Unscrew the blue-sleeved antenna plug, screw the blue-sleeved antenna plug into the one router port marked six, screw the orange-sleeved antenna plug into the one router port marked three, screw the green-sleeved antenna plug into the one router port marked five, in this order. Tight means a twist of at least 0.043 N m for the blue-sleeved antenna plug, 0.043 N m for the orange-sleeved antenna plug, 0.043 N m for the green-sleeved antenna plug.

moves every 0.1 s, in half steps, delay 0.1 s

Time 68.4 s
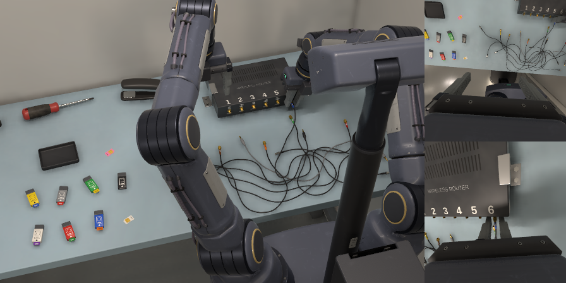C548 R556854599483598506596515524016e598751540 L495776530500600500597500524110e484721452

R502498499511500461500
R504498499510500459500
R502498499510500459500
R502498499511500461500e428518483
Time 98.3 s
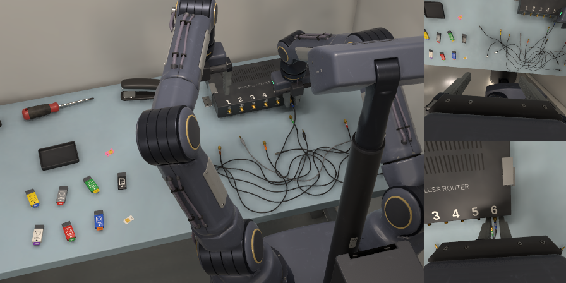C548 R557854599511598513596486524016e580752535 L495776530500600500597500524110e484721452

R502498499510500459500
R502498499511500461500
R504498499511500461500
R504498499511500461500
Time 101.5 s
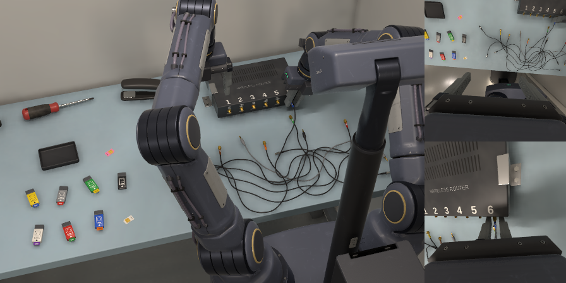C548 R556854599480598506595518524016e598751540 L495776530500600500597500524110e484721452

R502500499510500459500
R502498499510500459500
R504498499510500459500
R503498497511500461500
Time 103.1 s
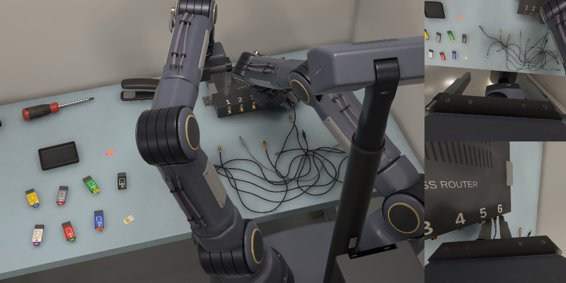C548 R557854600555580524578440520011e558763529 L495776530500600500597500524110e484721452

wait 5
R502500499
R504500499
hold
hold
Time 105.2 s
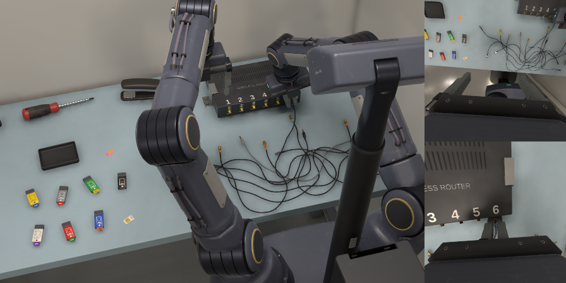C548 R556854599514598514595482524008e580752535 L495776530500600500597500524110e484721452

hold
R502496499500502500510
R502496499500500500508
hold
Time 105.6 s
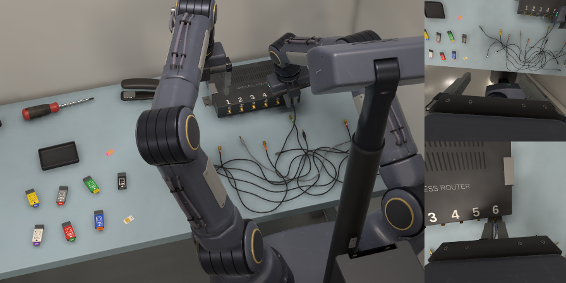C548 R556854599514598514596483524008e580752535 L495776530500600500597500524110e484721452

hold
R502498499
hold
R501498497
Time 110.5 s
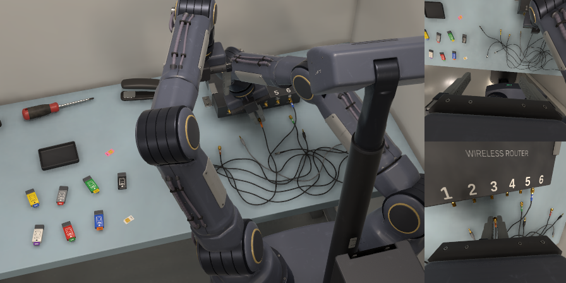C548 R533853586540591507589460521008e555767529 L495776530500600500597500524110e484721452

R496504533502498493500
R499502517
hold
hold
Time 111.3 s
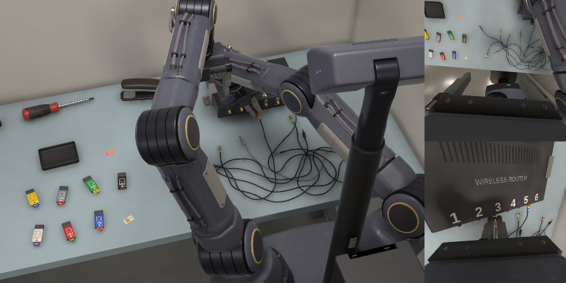C548 R532854591545589509587455521008e554773531 L495776530500600500597500524110e484721452

R504500486499500504500
R507500475499500509500
R505500477496500522500
R502502485493500532500
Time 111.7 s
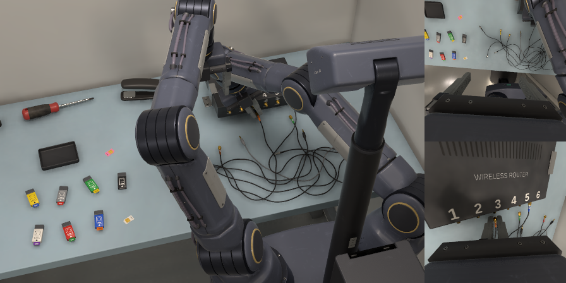C548 R532854588541591508588459522008e556766530 L495776530500600500597500524110e484721452

R502502493492500536500
R501504496492500536500
R499506496492500536500
R499510496494498533500
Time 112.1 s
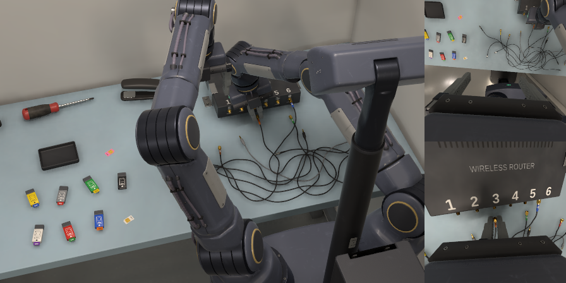C548 R532855587516599503596483523008e568758533 L495776530500600500597500524110e484721452

R499514498496500526500
R502518499497500516510
R501514497498500507500
hold
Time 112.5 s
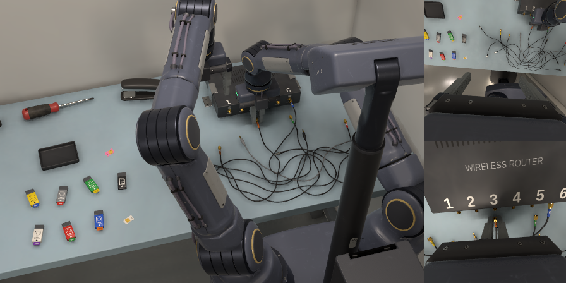C548 R532858587500600500597500524008e574757536 L495776530500600500597500524110e484721452

hold
hold
hold
hold
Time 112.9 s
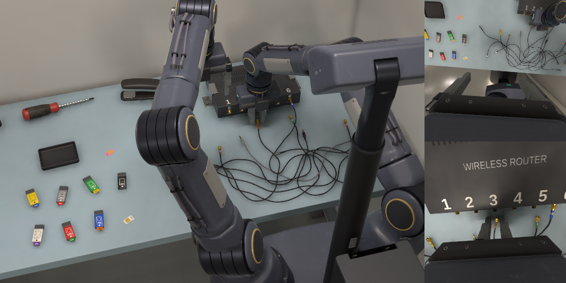C548 R532859587500600500597500524018e574757536 L495776530500600500597500524110e484721452

hold
R502500499500508500500
R503500497500516500500
R505500496500526500500
R505500496500528500500
R505502494500520500500
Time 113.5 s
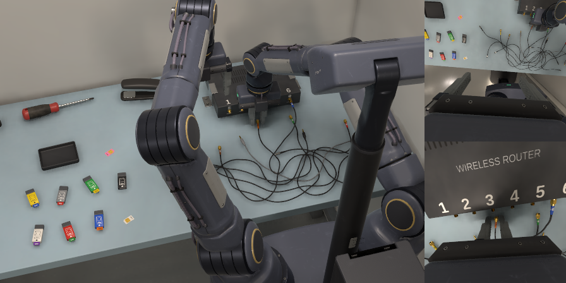C548 R532859587500600500599500511018e573757535 L495776530500600500597500524110e484721452

R503504495500512500500
hold
R502500499
hold
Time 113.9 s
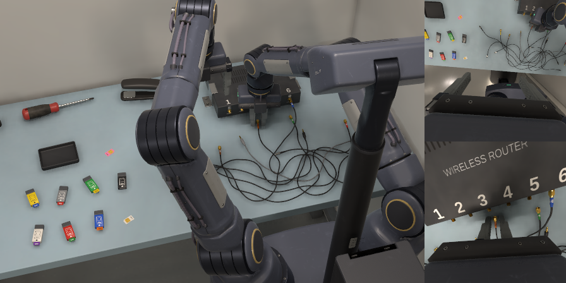C548 R532860586500600500600500503018e572757535 L495776530500600500597500524110e484721452

R502500499501500502482
hold
hold
hold
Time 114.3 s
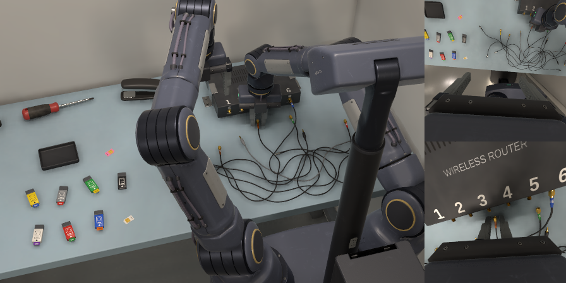C548 R533860586500600500600500503009e573757535 L495776530500600500597500524110e484720452

hold
hold
R499500498500500500500
hold
hold
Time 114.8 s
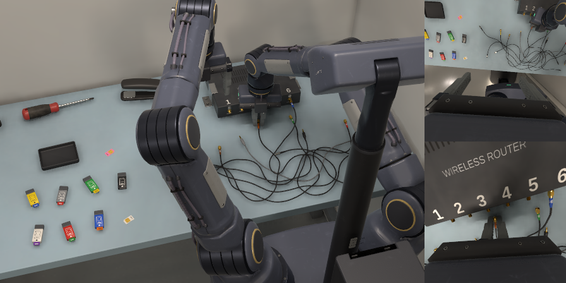C548 R533860586500600500600500503008e573757535 L495776530500600500597500524110e484721452

R499486498
R499472498501500497500
R502464499503496489500
R502466499504490478500
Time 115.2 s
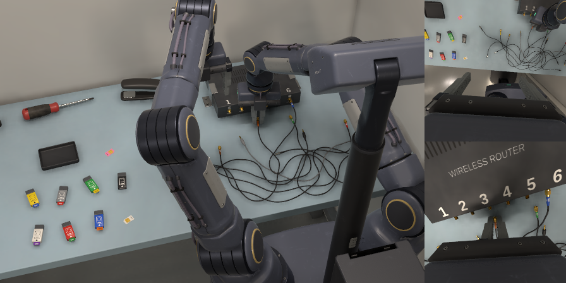C548 R533856586503600501600497504008e572755533 L495776530500600500597500524110e484721452

R502476499501486470500
R503488501502486466500
R503496501504486467500
R501500502504486467500
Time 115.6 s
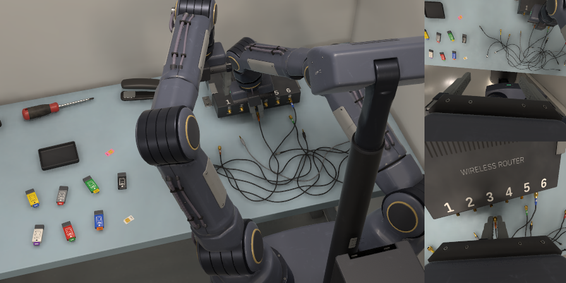C548 R533853587525597504596475514008e562760530 L495776530500600500597500524110e484721452

R500502508502486468500
R500504515503486470500
R498504520502490480500
R498502520503496489500
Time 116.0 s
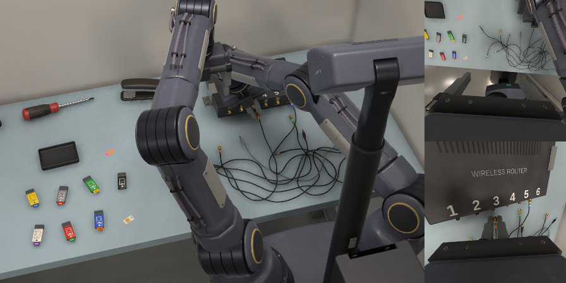C548 R532853590543590508587456522008e554770530 L495776530500600500597500524110e484721452

R500502513
hold
hold
hold
R502498499
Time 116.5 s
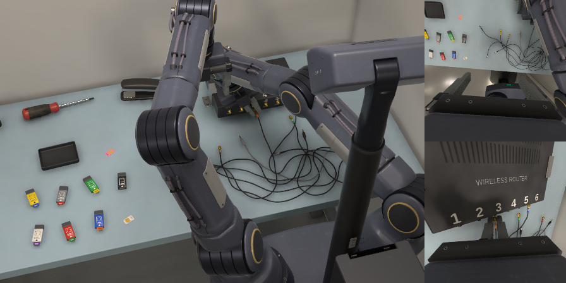C548 R532854591545589509586454521008e553773530 L495776529500600500597500524110e484721452

R501498502499498503500
R501498504
R501498504
R501498504
R501498504
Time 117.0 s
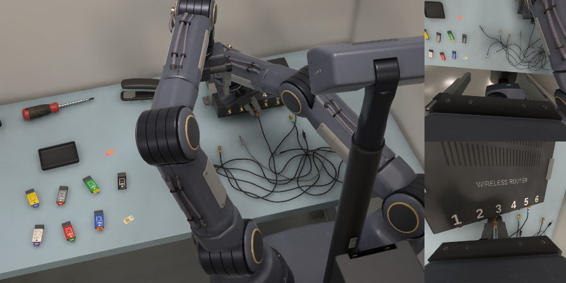C548 R531854592544589509587455522008e554774531 L495776530500600500597500524110e484721452

R500498506
R499498509502500499500
hold
hold
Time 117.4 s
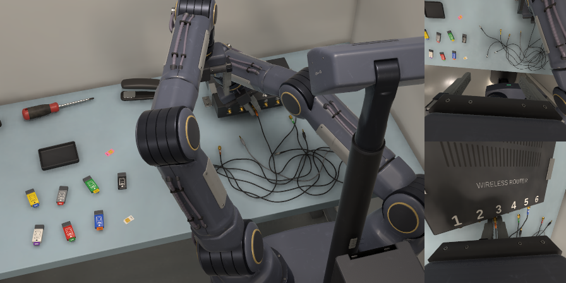C548 R531854592545589507586454522008e553777532 L495776529500600500597500524110e484721452

hold
R503498501
R505498494
R504500492
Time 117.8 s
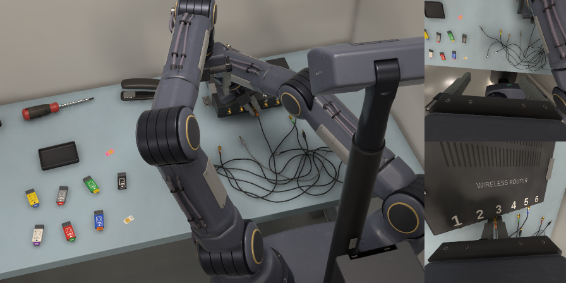C548 R532854592545589508586455522008e553774531 L495776530500600500597500524110e484721452

hold
hold
hold
hold
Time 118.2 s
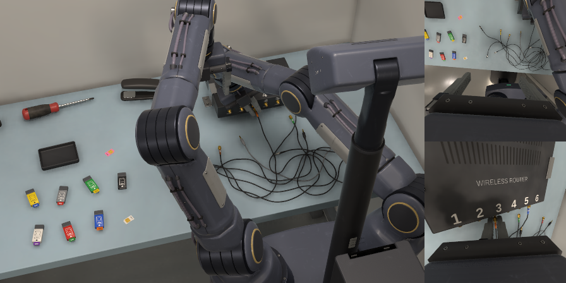C548 R532854592545589509586455522008e553774531 L495776530500600500597500524110e484721452

hold
hold
hold
hold
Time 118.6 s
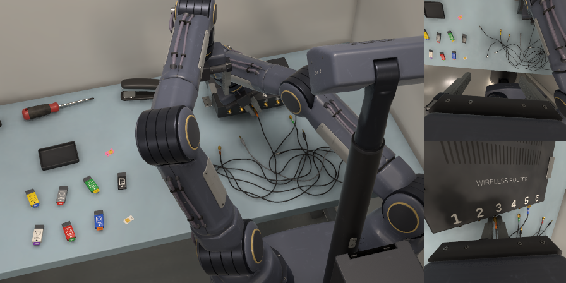C548 R532854592545589509586455522008e553774531 L495776530500600500597500524110e484721452

R502498499
R503498501
R501498504
R501500504
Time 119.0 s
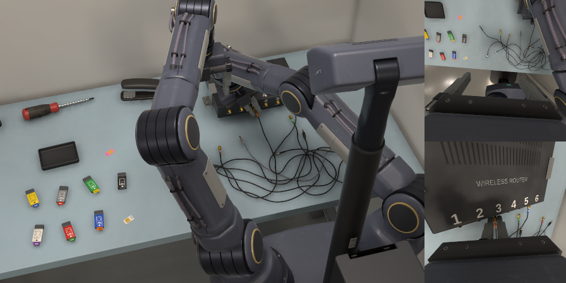C548 R531854592544589509586455522008e553774531 L495776530500600500597500524110e484721452

R501500504
R502498506
R500498506
hold
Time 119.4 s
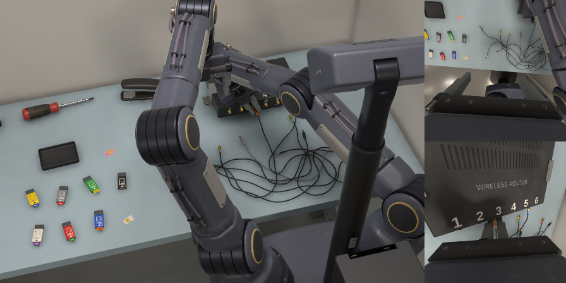C548 R531854593545589508586455522008e553776532 L495776530500600500597500524110e484721452

hold
hold
R501498502497500516500
R501498502493500532500
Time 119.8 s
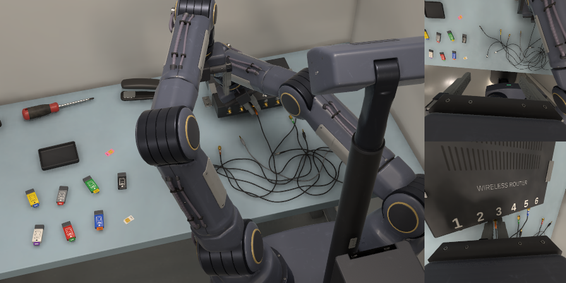C548 R531854593542591507588458522008e555775532 L495776529500600500597500524110e484721452

R501498502492500540500
R501498502493500538500
R501498502493500538500
R501498502493500538500
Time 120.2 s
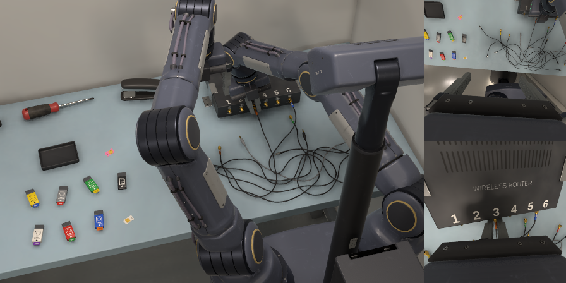C548 R531854593515599501596485524008e566764536 L495776529500600500597500524110e484721452

R501498502492500540500
R501498502492500540500
R501498502491500538500
R501498502491500538500
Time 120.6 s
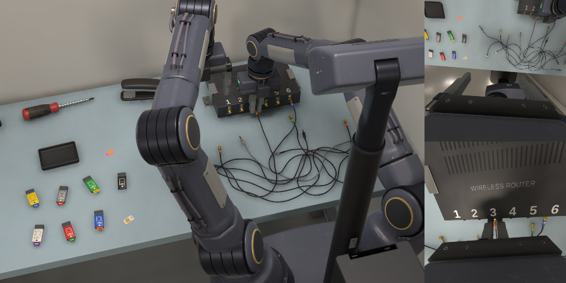C548 R531854593487599494596514524008e580760541 L495776530500600500597500524110e484721452

R501498502491500538500
R501498502493502538500
R501496502493502538500
R501496502492500534500
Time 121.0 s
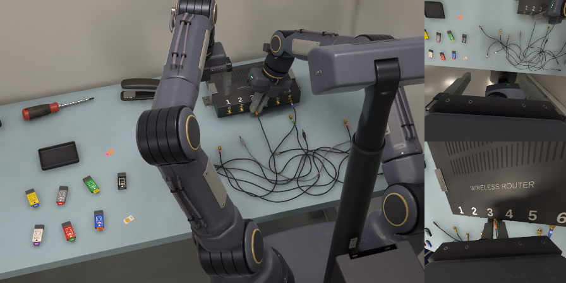C548 R530854593460591488588541522008e594762546 L495776530500600500597500524110e484721452

R501496497495500523500
R503498495
R504498492
hold
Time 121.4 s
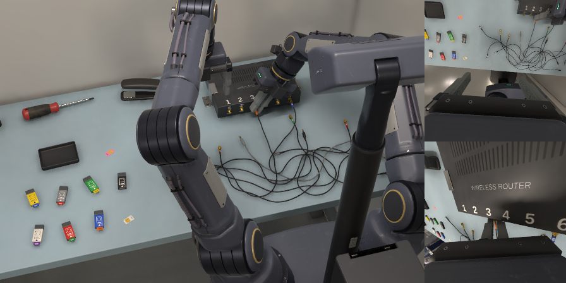C548 R530854593451586486584551521008e600763547 L495776530500600500597500524110e484721452

hold
R504498492499500498510
R504498492499500498508
hold
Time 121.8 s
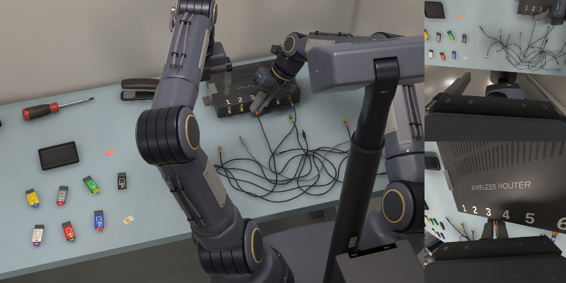C548 R530854593452587486584550521010e600763547 L495776530500600500597500524110e484721452

hold
R502498499499500498500
R501500502502500487500
R499500503507500475500
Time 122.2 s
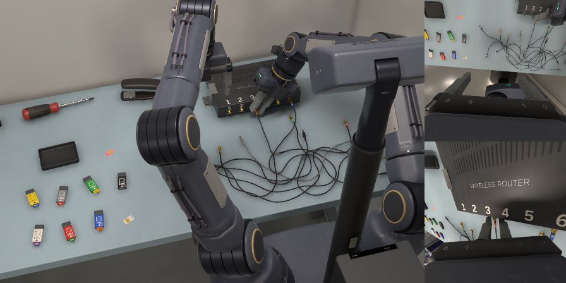C548 R531854593455588486586547521016e598762546 L495776530500600500597500524110e484721452

R497498499511500467500
R501500497511500467500
R502500499511500467500
R504500499510500465500
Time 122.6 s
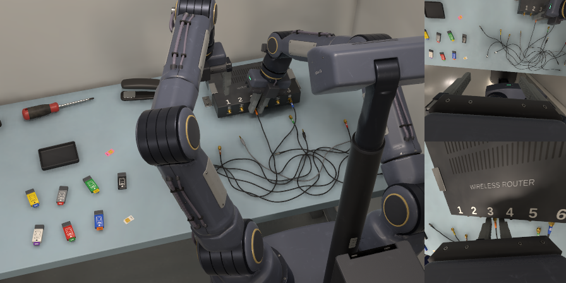C548 R531854593476597493594525523016e586759542 L495776530500600500597500524110e484721452

R502498499510500465500
R502498499511500467484
R502498499508500479500
hold
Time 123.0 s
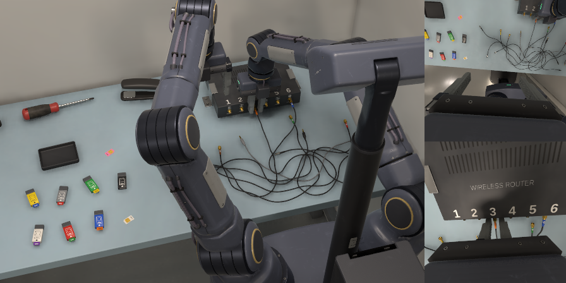C548 R531854593498600499597502524016e574759538 L495776530500600500597500524110e484721452

R504498499499500509500
R501498497493500525500
R501498497490500535500
R501498497491500537500
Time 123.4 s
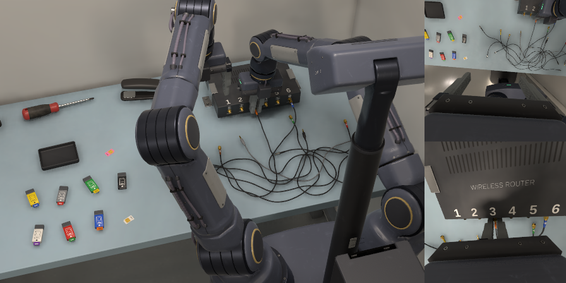C548 R531854593484599496596516524007e582758540 L495776530500600500597500524110e484721452

R501498497492500536500
R501498497492500536500
R501498497490500535500
R501498497491500532500
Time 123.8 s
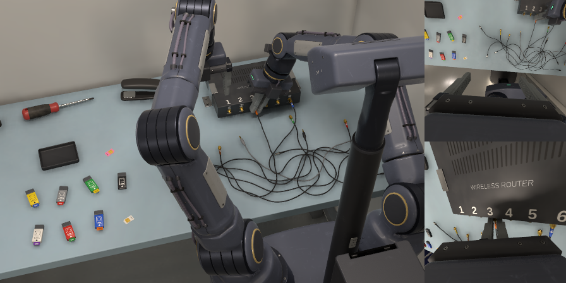C548 R530854593459591490588542522007e595760545 L495776530500600500597500524110e484721452

R501498497496500520500
hold
hold
hold
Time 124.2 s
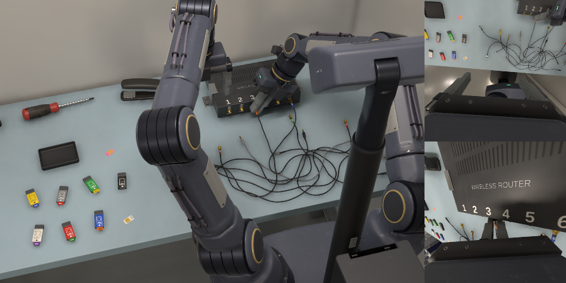C548 R530854593451587488584550521007e600762547 L495776530500600500597500524110e484721452

hold
R501498497499500498510
R503498497500500494509
R503498497503500484500
R504498499508498472500
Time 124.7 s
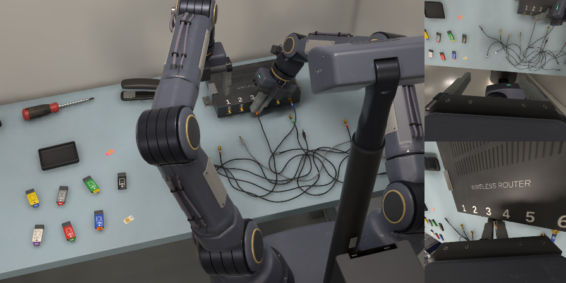C548 R530854593454588488586547521007e597761546 L495776530500600500597500524110e484721452

R504498499510500465500
R499498498509500462500
R501500497510500459500
R502500499511500461500
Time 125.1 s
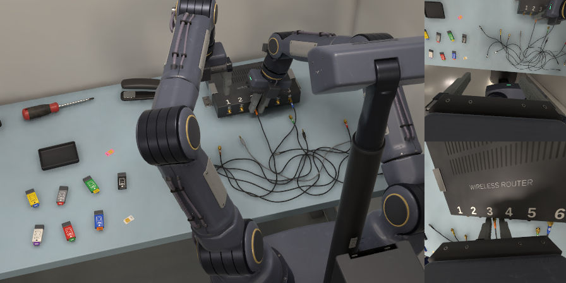C548 R531854593478597494594523524016e583758541 L495776530500600500597500524110e484721452

R504498499511500461500
R502498499511500461500
R501498497511500461500
R504498499510500459500
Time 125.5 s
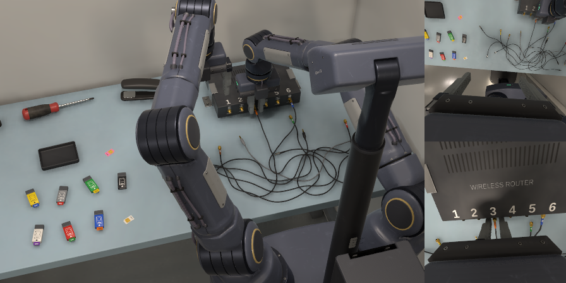C548 R531854593506600502597494524016e569761536 L495776530500600500597500524110e484721452

R504498499511500461500
R504500499511500461500
R504500499511500461500
R501500497509500462484
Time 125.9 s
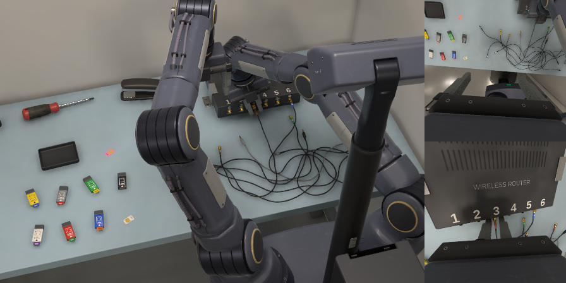C548 R531854593534594508591465523016e556770531 L495776530500600500597500524110e484721452

R501498497507500475500
hold
R502498499497500511500
R502498499493500530500
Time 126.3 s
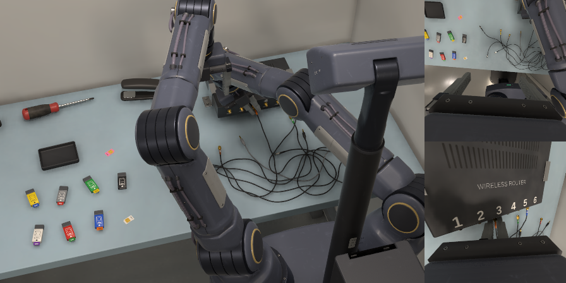C548 R531854593547588512585452521007e553774530 L495776530500600500597500524110e484721452

R502498499490500541500
R502498499490500541500
R501498497491500538500
R499498498491500538500
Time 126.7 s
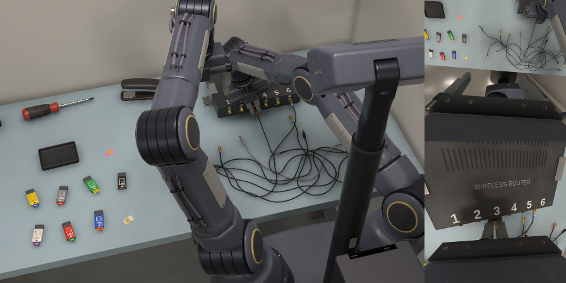C548 R531854593521598505595478524007e565763534 L495776529500600500597500524110e484721452

R499498498489500539500
R499498498489500539500
R502498499492500540500
R502498499491500538500
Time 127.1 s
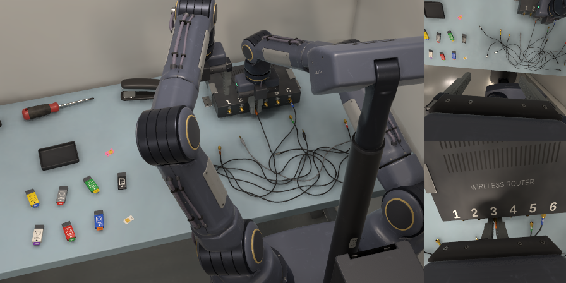C548 R531854593493600498597507524007e579758539 L495776530500600500597500524110e484721452

R502498499489500539500
R502498499491500538500
R502496499491500538500
R502496499491500537500
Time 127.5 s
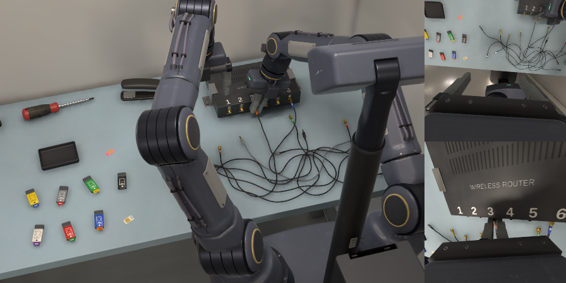C548 R530854593464593491590537523007e594760545 L495776530500600500597500524110e484721452

R502496499495500523500
hold
hold
hold
